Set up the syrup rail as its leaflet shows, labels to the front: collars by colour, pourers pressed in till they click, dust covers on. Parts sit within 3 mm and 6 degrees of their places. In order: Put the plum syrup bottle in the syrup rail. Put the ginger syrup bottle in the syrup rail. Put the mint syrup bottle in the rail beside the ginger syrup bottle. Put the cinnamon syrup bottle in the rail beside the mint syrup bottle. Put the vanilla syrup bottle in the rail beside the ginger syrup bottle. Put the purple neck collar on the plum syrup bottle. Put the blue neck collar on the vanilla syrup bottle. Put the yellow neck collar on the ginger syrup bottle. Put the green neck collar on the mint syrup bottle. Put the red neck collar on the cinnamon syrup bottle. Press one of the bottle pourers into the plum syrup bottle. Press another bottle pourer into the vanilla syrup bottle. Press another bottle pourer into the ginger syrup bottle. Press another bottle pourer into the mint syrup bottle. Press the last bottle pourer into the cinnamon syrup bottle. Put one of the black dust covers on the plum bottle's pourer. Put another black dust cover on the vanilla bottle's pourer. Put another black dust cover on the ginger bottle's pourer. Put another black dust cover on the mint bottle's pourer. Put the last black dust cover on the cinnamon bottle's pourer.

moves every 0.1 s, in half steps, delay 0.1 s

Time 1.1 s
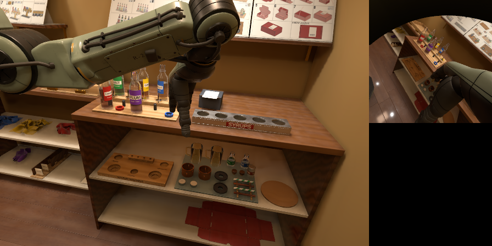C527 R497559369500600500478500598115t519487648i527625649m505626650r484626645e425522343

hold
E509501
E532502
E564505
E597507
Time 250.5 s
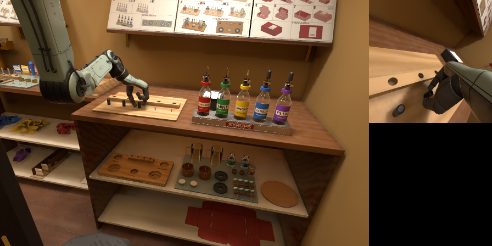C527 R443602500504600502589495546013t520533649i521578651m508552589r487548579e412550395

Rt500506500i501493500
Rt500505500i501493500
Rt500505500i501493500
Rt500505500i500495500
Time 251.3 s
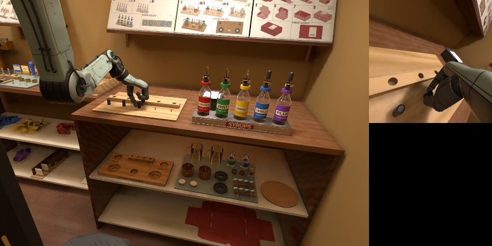C527 R443602500504600502589495546003t520539649i522569650m508553588r487549578e412550395

Rm500500496r500500497
Rm500500496r500500497
Rm500500496r500500497
Rm500500496r500501497
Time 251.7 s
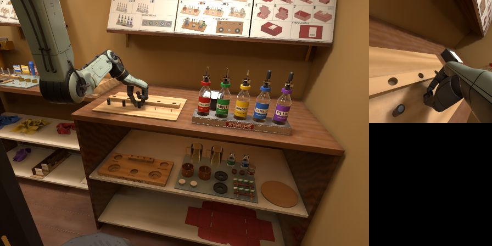C527 R443602500504600502589495546002t520540649i522569650m508553582r487548573e412550395

R500490500m500500496r500501497
R500476500
R504464500m500500497r500501497
R512458500
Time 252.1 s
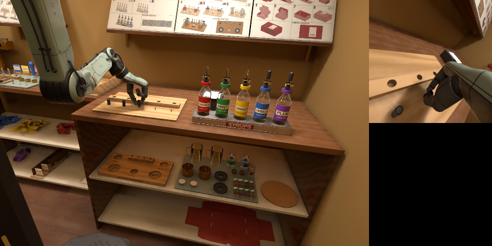C527 R444598500504600503589495546002t520540649i522569650m508553578r487550570e412550395

R536456498m500501498r500501498
R565454497
R586454496r500502499
R593454496
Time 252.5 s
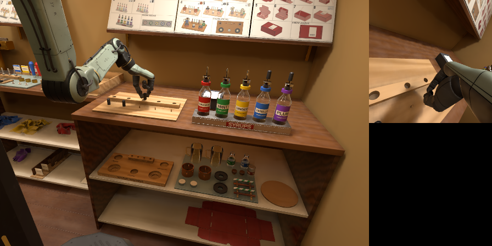C527 R456587499504600502589495546003t519540649i522569650m508554576r487551568e414549397

R595454495499498498500
R596456494
R596456494
R595456493
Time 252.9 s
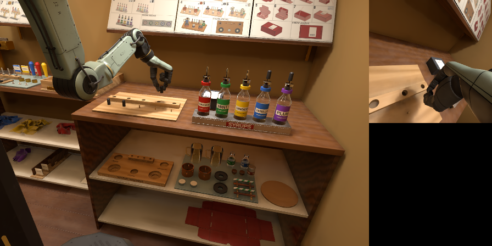C527 R475579498504600502588496547003t519540649i522569650m508554576r487552567e418548401

R597456492
R596456490
R594454487
R592452483502500499500
